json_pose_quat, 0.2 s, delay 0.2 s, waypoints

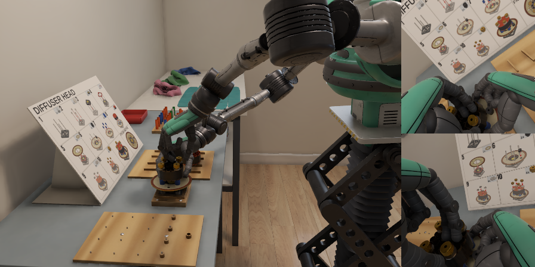R 528 96 878, 1 86 -51, 100 -1 2, 35, tips 18 12 124, 16 80 125, 6 44 72, -10 41 64, -21 39 58. L 507 98 932, -1 1 -100, -100 -1 1, 21, tips 15 -29 124, 24 -64 126, 7 -65 125, -10 -40 66, -21 -39 59. Base. Camera 372 929 1296, 9 -94 -34, -100 -8 -2
{"right": {"position": [0.528, 0.096, 0.878], "rotation": [0.345, -0.613, -0.615, -0.356], "gripper": 0.035, "thumb": [0.018, 0.012, 0.124], "index": [0.016, 0.080, 0.125], "middle": [0.006, 0.044, 0.072], "ring": [-0.010, 0.041, 0.064], "little": [-0.021, 0.039, 0.058]}, "left": {"position": [0.507, 0.098, 0.932], "rotation": [0.001, -0.710, 0.705, 0.005], "gripper": 0.021, "thumb": [0.015, -0.029, 0.124], "index": [0.024, -0.064, 0.126], "middle": [0.007, -0.065, 0.125], "ring": [-0.010, -0.040, 0.066], "little": [-0.021, -0.039, 0.059]}, "base": [0.000, 0.000, 0.000]}

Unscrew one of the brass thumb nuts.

{"right": {"position": [0.528, 0.096, 0.876], "rotation": [0.347, -0.616, -0.613, -0.353], "gripper": 0.034, "thumb": [0.015, 0.013, 0.124], "index": [0.016, 0.077, 0.125], "ring": [-0.010, 0.041, 0.062]}, "left": {"position": [0.506, 0.100, 0.930], "rotation": [-0.004, -0.436, 0.900, 0.003], "middle": [0.006, -0.065, 0.125], "ring": [-0.010, -0.040, 0.065]}, "base": [0.000, 0.001, 0.000]}
